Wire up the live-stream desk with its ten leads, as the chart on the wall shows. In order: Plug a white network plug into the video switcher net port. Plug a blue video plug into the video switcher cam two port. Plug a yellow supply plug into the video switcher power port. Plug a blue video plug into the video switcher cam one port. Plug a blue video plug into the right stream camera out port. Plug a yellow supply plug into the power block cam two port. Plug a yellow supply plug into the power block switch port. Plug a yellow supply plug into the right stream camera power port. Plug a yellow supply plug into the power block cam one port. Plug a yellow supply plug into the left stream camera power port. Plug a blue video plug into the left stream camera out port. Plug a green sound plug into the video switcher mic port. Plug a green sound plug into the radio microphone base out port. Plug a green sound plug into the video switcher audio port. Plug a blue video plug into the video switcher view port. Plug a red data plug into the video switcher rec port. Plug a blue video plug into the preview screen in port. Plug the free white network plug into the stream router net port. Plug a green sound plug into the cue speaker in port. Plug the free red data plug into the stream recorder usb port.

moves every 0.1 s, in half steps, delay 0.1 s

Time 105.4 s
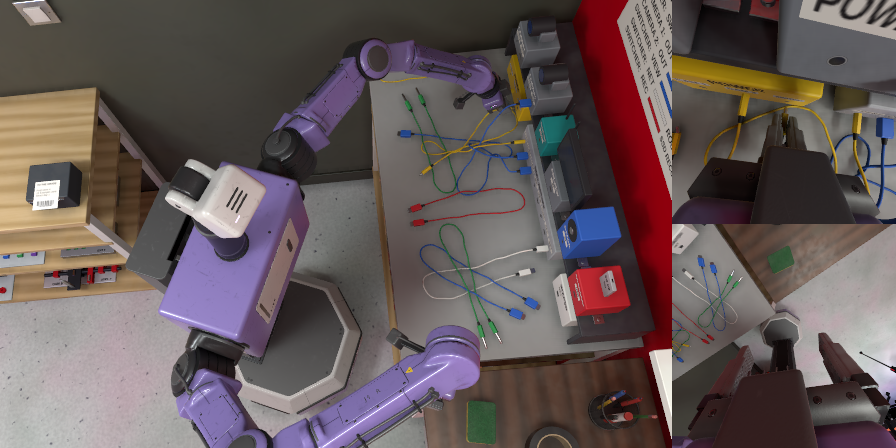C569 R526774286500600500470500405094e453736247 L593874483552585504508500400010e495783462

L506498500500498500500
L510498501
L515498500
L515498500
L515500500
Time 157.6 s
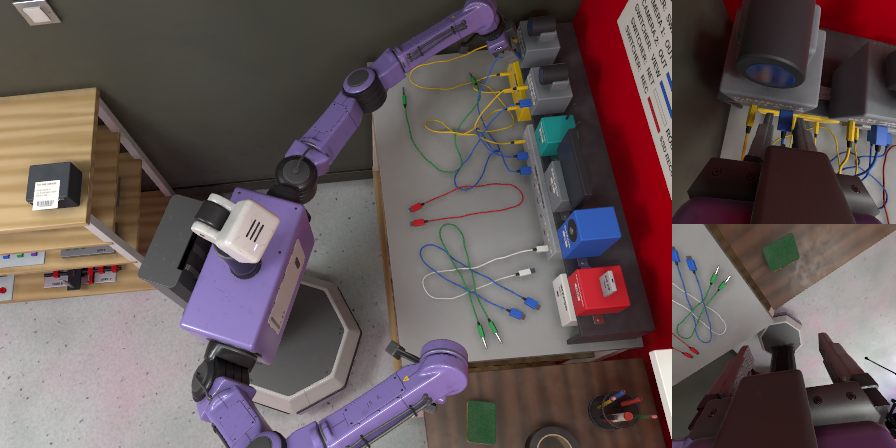C569 R526807286500600500470500404094e453768247 L592843507555583504509499400025e490816465

L418484488499474502500
L413498485496458505500
L414510481496444507500
L416518480495432509500
L418520482495428509500
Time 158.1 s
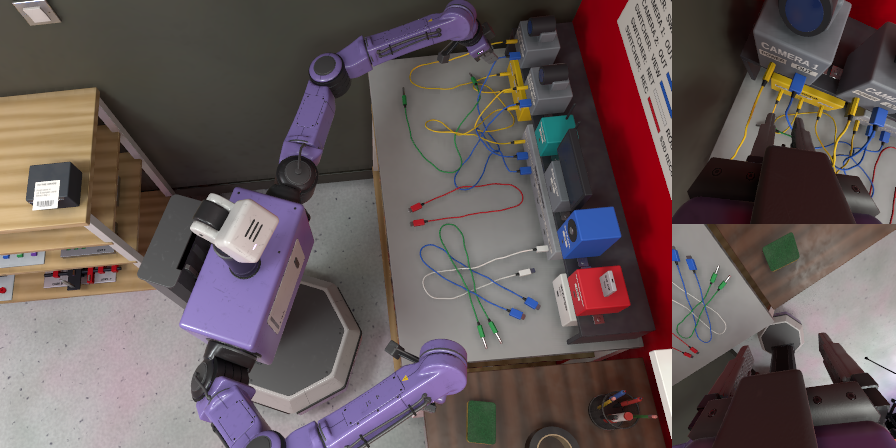C569 R526807286500600500470500404094e453768247 L575842504549585519537499407026e468813474

L418520482495426509500
L415520483493424508500
L416520481493424508500
L414518481492424506500
L414518481492424506500
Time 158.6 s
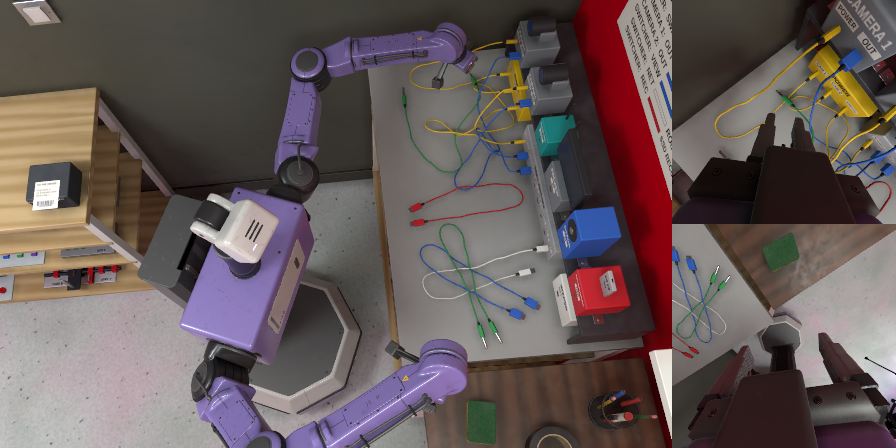C569 R526807286500600500470500404094e453768247 L560846501532588535576499435026e460810475

L414520481492424506500
L414522481492424506500
L414526479492424504500
L413538476491424503500
L413554476491424503500
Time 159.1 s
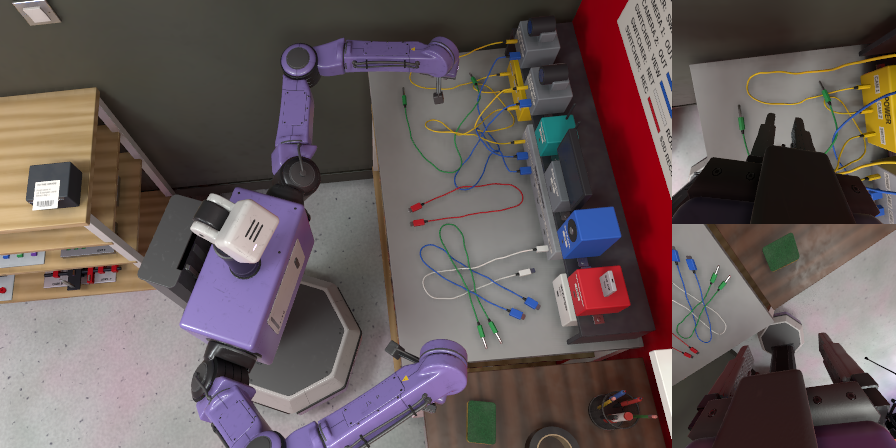C569 R526807286500600500470500404094e453768247 L543850497509591541598499482026e454805475

L415572477491426501500
L421582477491430501500
L437574482494444500500
L454556485494460500500
L473532491497478501500
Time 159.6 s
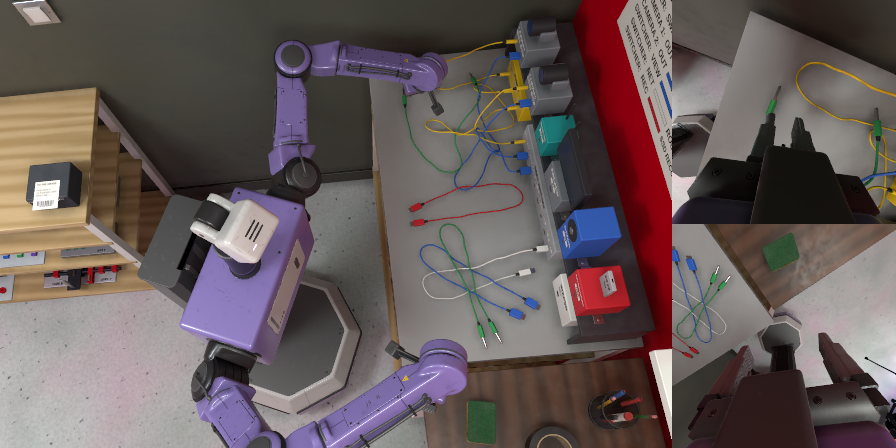C569 R526807286500600500470500404094e453768247 L526866493489593535595500531026e449800474

L487514496498490499500
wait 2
L500500500
hold
L499500502501504503500
L497502503505512504500
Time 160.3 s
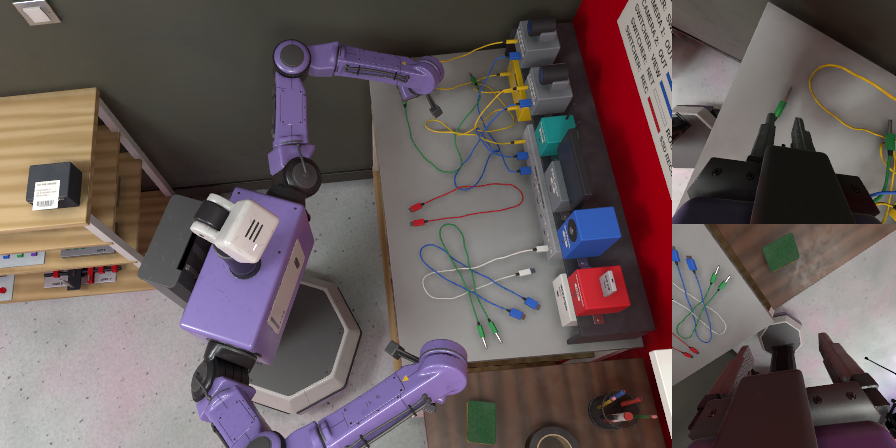C569 R526807286500600500470500404094e453768247 L524867492487593534593500536026e449800474

L491504508511526504500
L486506510520542504500
L486510512522548505500
L486516510520544504500
L491524510514530502500
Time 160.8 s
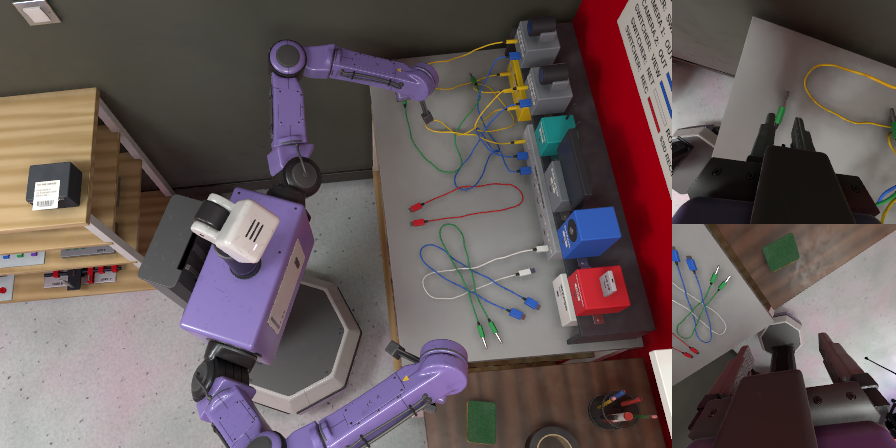C569 R526807286500600500470500404094e453768247 L522869494494589545599500514026e444799473

L494532504
L497536501
L498538499
L500534500
L500526500
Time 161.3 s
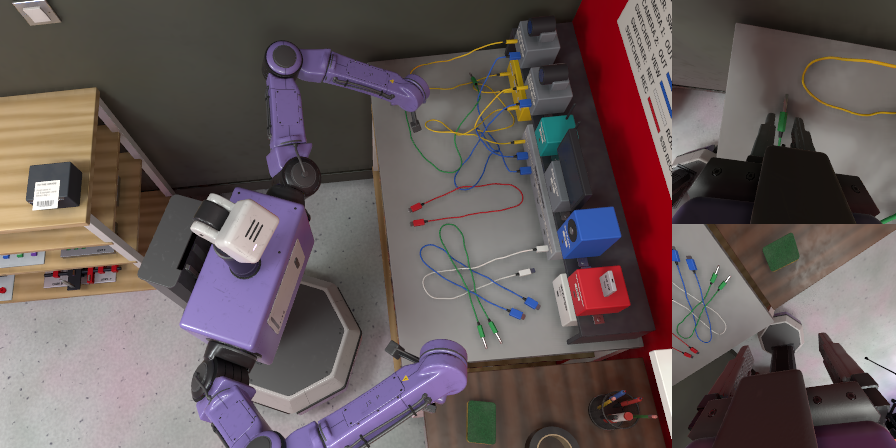C569 R526807286500600500470500404094e453768247 L521875495498587550600500504026e444800473

L500518500
hold
L500504500500502500474
hold
hold
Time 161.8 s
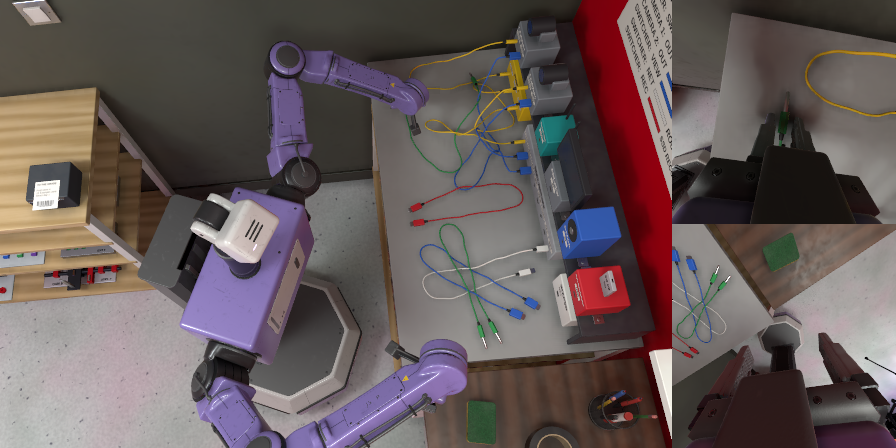C569 R526807286500600500470500404094e453768247 L521878495498587550600500504024e444801474

hold
L500494500
L501488498
L504470495500502500500
L509450486500508500500
L519426473502516501500
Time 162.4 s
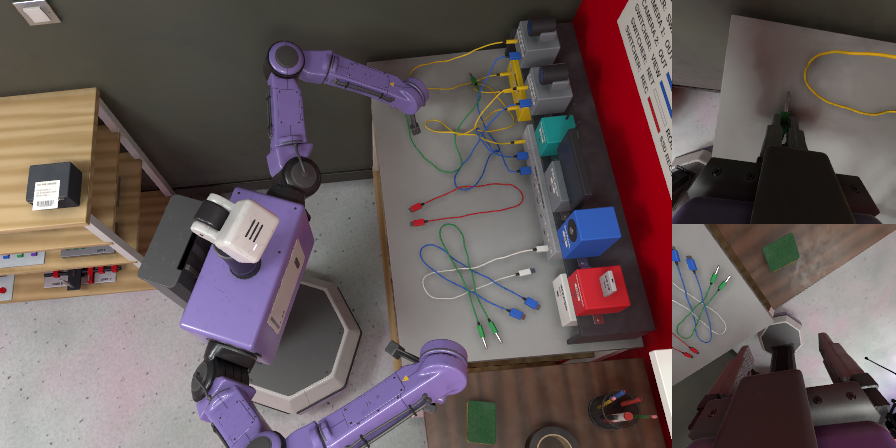C569 R526807286500600500470500404094e453768247 L522877495498587550600500503011e444800473

L530408459502524501500
L540398446500532500500
L550394436500538500500
L558406424500546500500
L566428412502552501500
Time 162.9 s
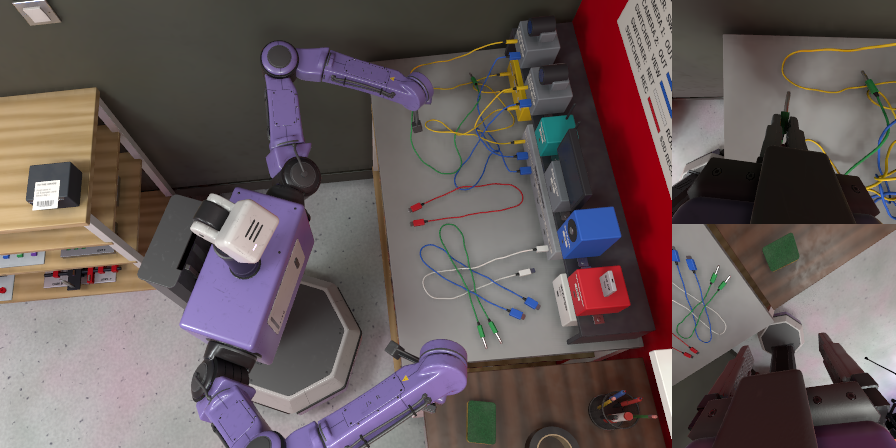C569 R526807286500600500470500404094e453768247 L528859486507587550599500486011e442799473

L574454400502560501500
L581476390500564500500
L585490384501568498500
L586498381501570498500
L585500378501572498500
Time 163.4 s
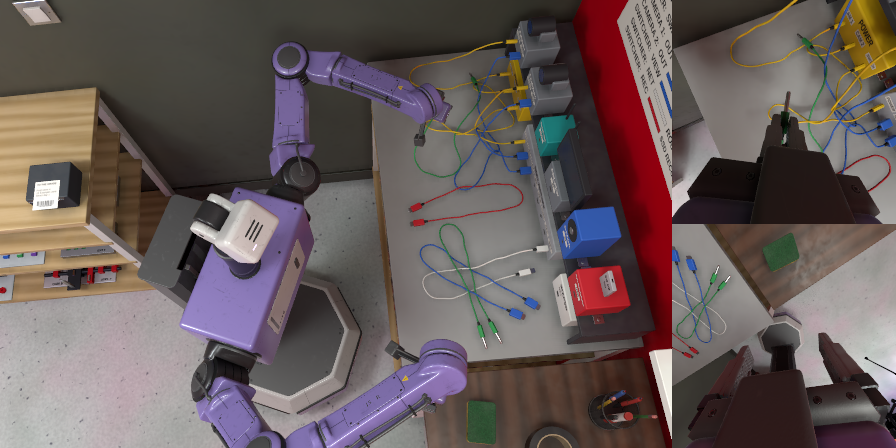C569 R526807286500600500470500404094e453768247 L543849466526586543585501447011e451803475

L585500378501572498500
L587502379499570497500
L590502382499568497500
L593514393499562497500
L594530410501554498500
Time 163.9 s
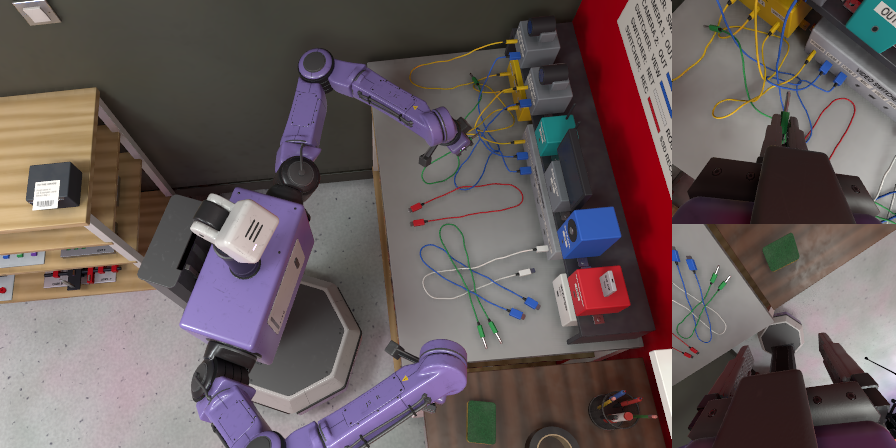C569 R526807286500600500470500404094e453768247 L560849441544586526549501413011e467811474

L594554429501544498500
L591576445501536498500
L586592454499530497500
L581596463499526497500e557542468
L574588471498520499500e554544469
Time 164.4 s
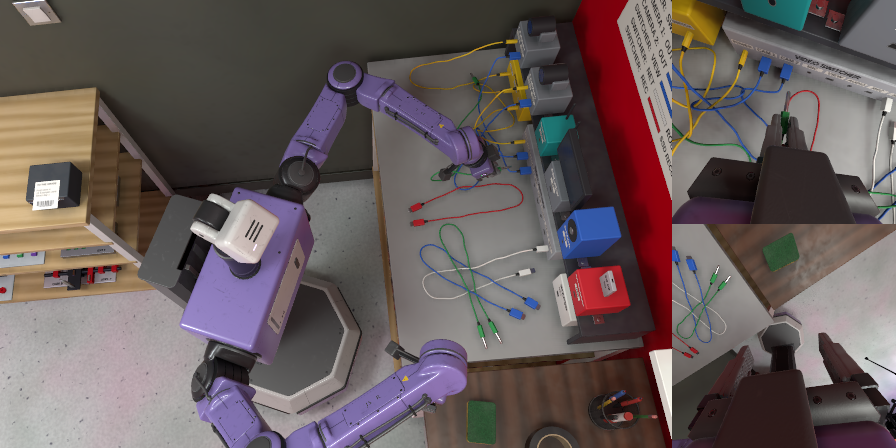C569 R526807286500600500470500404094e453768247 L581862425551586509517500402011e485819468

L565572481500514500500e547538471
L551548491
L536528499501504498500
L520512502
L510504503
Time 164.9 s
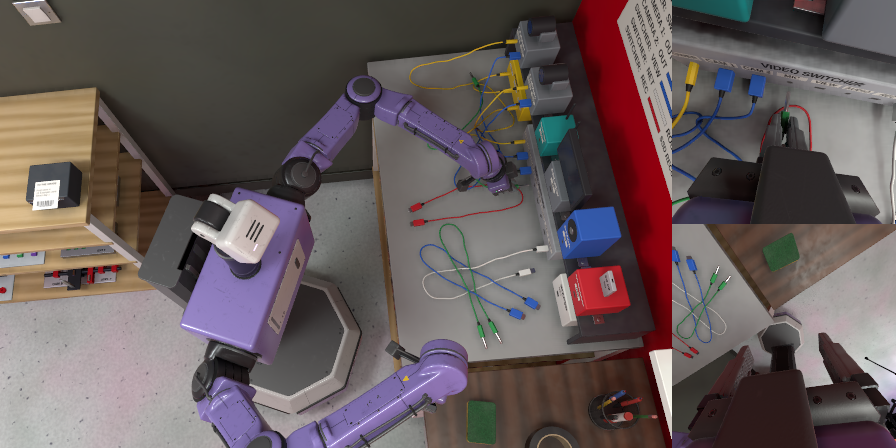C569 R526807286500600500470500404094e453768247 L592874421551586505509500400011e492825463

hold
hold
hold
hold
L500500500
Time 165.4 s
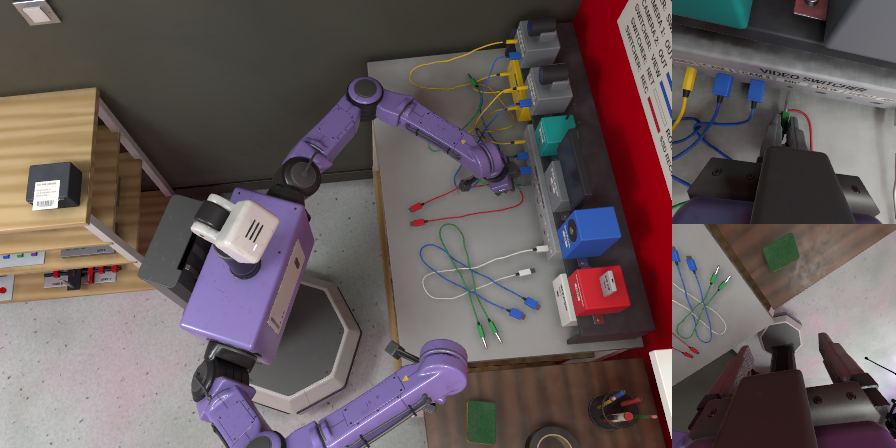C569 R526807286500600500470500404094e453768247 L593874422552585505509500400011e493825463

L504500501
L508500501499500502500
L513498500
L515498500
L516498503
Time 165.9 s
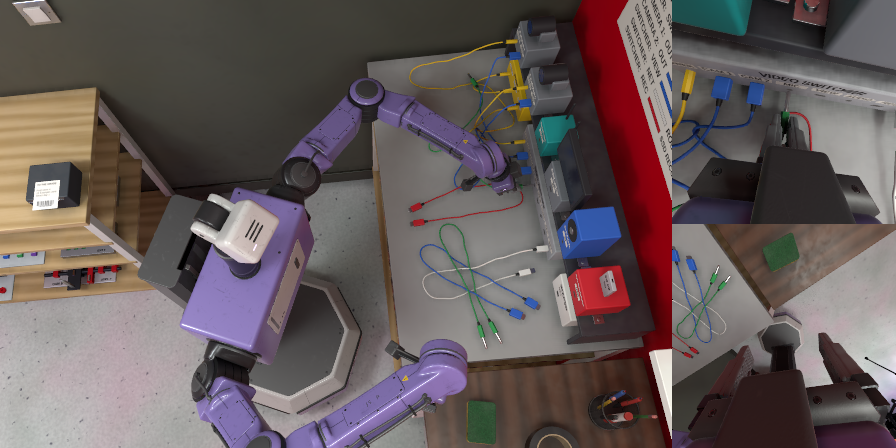C569 R526807286500600500470500404094e453768247 L595874422551586504509500400011e494826462

L515500500
L514500502
L515500500
L516500503
L516500501
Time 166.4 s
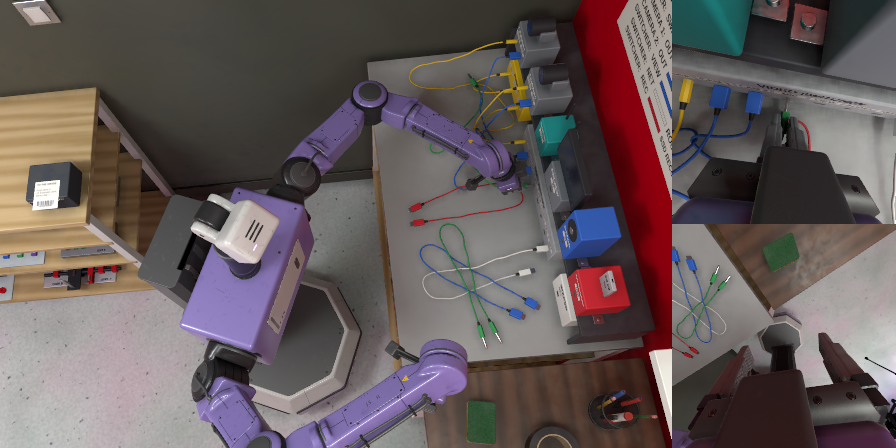C569 R526807286500600500470500404094e453768247 L598874422551586504509500400011e496826460

L516500501
L518500502
L520500502
L520500502
L522500503
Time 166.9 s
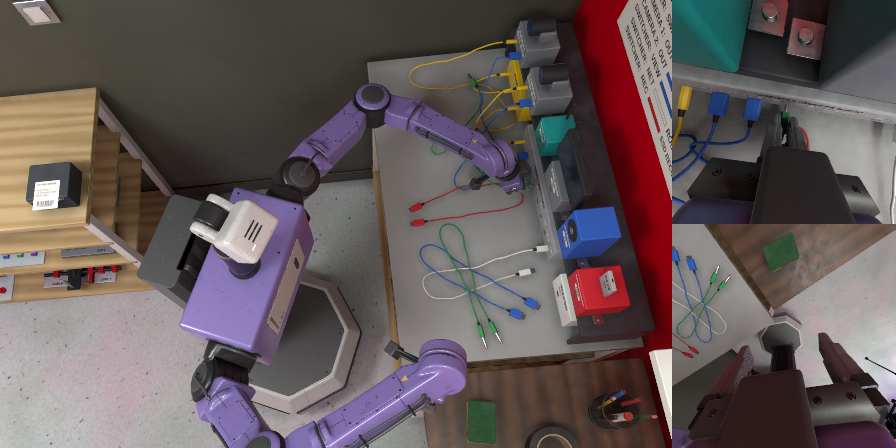C569 R525806286500600500470500404094e453768247 L600874422550587504508500400011e498827459

L524500503
L526500504
L524500503
L524500503
L524500503
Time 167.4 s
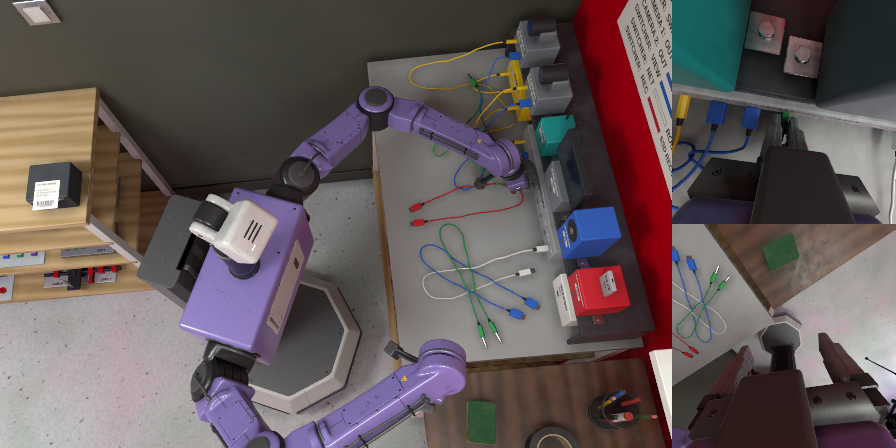C569 R525806286500600500470500404094e453768247 L603874423549587504508500400011e500827457

L528502505
L532502504
L538502506
L508508501500500500500
hold
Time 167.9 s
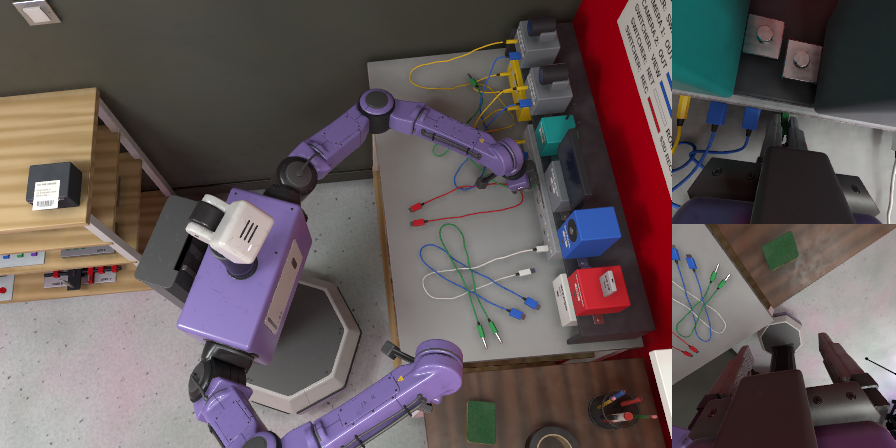C569 R524806286501600500471500404094e453768247 L603874423547588504509500400011e502828455

hold
hold
hold
hold
R506502502 L504506501
L502504501498500499511
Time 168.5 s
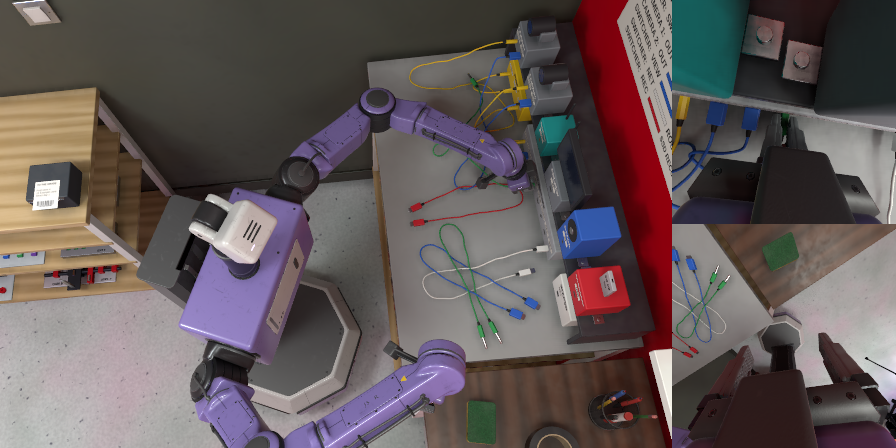C569 R525806286500600500470500404094e453768247 L603874423548588504509500400011e501827456

hold
L500500500
L492492499
L483486501
L465478499
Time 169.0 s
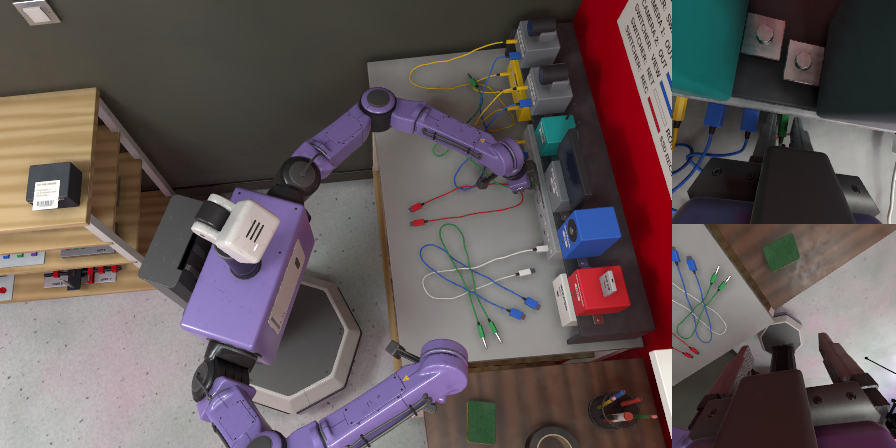C569 R526807286500600500470500404094e453768247 L603874423548588504509499400022e501827456

L448468498500500500503
L429450500499496502500
L417432509499492502500
L410414519499486502500
R499500497 L410404532499480502500
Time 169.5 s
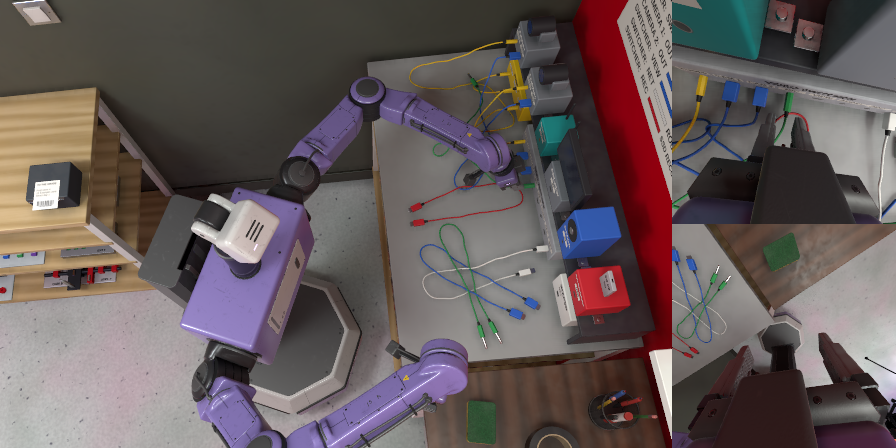C569 R526807286500600500470500404094e453768247 L591865423548588505511499401025e491821465

L410412551499472502500
L414430573499462504500
L425456602499448504500
L441476626499436504500
L456490645499428504500
